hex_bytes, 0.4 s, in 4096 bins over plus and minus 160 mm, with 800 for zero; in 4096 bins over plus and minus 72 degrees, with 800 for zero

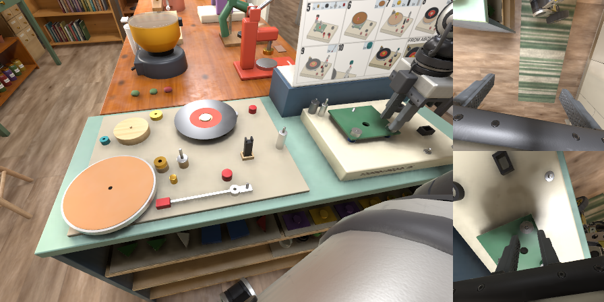R 385 307 377, 0 100 0, -1 0 -100, 30. L -429 188 -52, 0 100 0, 4 0 -100, 110. Base. Head -32 48. Camera 399, 0 74 67, 100 0 0

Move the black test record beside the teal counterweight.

49A7E47A48138383F75C1800800800800800800002800800800800800
